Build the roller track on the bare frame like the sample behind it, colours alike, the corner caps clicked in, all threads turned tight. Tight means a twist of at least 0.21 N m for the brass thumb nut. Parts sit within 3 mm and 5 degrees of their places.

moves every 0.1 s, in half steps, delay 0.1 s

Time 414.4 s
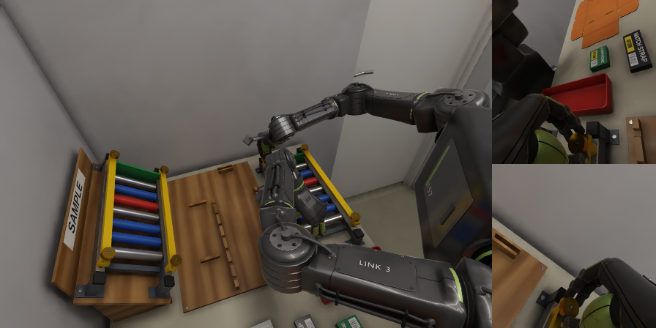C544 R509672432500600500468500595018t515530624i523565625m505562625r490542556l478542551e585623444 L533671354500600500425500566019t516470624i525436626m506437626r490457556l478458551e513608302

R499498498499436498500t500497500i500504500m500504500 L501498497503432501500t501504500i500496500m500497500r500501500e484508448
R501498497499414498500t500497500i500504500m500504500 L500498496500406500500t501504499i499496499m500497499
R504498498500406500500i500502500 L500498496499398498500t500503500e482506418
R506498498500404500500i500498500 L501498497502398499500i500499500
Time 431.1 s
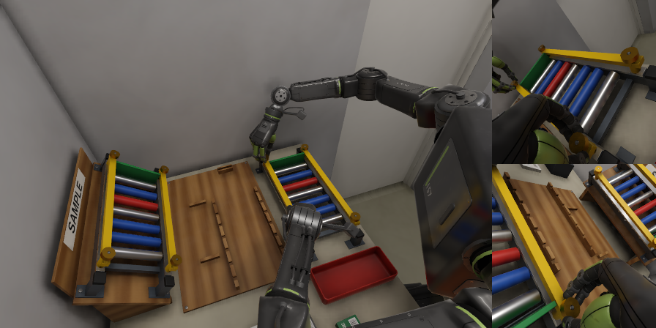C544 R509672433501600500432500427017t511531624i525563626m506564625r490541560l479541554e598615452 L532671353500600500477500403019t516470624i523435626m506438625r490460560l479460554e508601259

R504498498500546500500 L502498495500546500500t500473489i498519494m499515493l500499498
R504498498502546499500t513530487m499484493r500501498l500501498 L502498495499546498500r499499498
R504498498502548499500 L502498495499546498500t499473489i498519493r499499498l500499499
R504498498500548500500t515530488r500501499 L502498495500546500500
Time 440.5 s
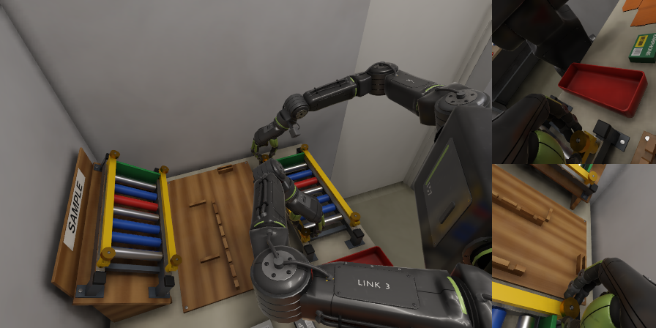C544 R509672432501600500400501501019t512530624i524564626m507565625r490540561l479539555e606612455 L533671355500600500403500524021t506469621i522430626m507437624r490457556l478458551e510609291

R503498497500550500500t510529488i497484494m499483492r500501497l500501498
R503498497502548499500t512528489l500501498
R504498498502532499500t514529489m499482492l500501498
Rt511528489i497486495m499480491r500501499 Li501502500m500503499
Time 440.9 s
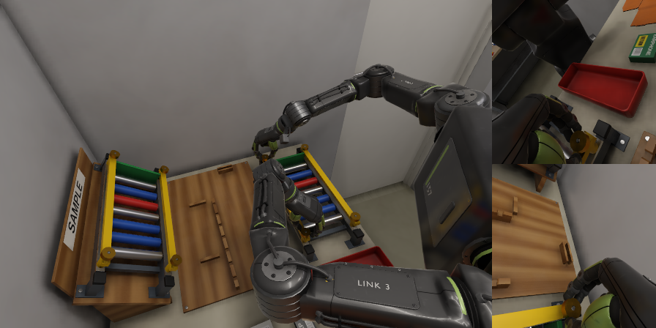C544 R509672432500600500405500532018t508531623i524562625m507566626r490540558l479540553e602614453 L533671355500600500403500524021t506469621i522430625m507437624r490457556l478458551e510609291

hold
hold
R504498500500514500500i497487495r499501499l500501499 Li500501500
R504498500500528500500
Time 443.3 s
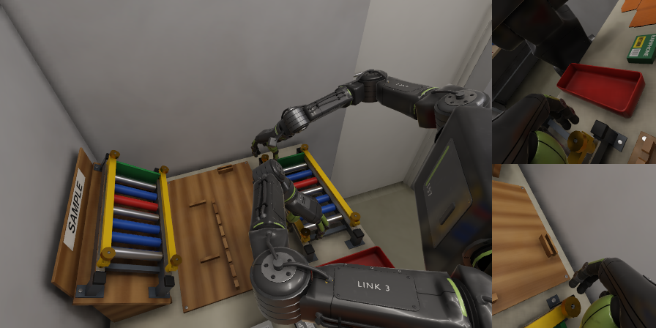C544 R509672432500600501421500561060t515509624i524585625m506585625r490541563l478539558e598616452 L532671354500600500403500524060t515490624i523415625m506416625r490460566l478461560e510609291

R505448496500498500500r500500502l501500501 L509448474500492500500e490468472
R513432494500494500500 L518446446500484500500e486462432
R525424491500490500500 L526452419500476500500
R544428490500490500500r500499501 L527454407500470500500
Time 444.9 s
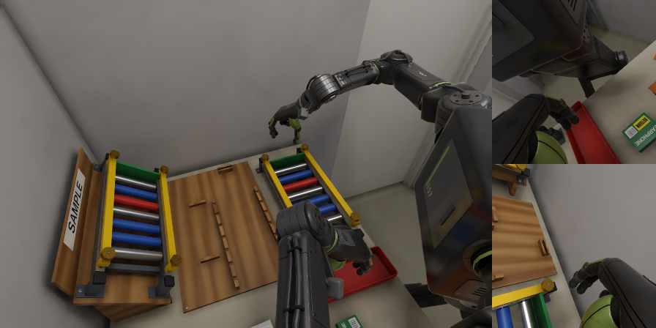C544 R526647429500600500414500551060t515509624i524585625m506584625r490540566l479539559e613604457 L545647313499600500402499479060t515490624i523415625m506416625r490460566l478461560e516595238

L503498497
hold
hold
hold
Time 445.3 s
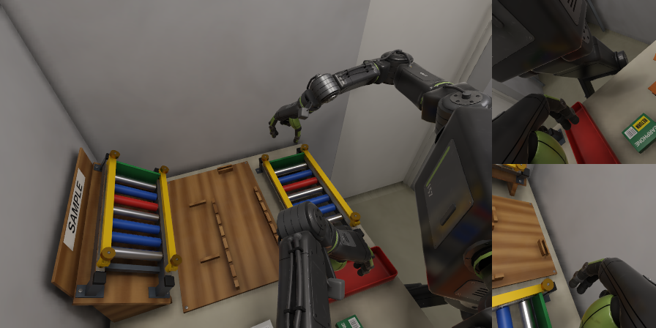C544 R526647429500600500414500551060t515509624i524585625m506584625r490540566l479539559e613604457 L545646313499600500402499479060t515490624i523415625m506416625r490460566l478461560e516595238

hold
hold
hold
hold
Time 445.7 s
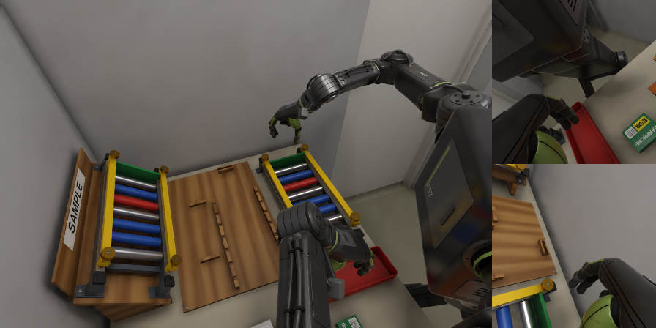C544 R526647429500600500414500551060t515509624i524585625m506584625r490540566l479539559e613604457 L545646313499600500402499479060t515490624i523415625m506416625r490460566l478461560e516595238

hold
hold
hold
hold
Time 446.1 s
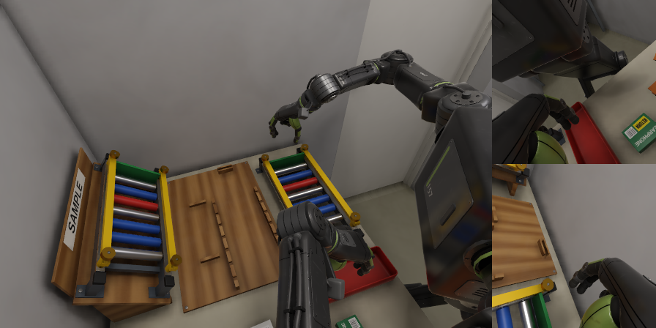C544 R526647429500600500414500551060t515509624i524585625m506584625r490540566l479539559e613604457 L545646313499600500402499479060t515490624i523415625m506416625r490460566l478461560e516595238

done
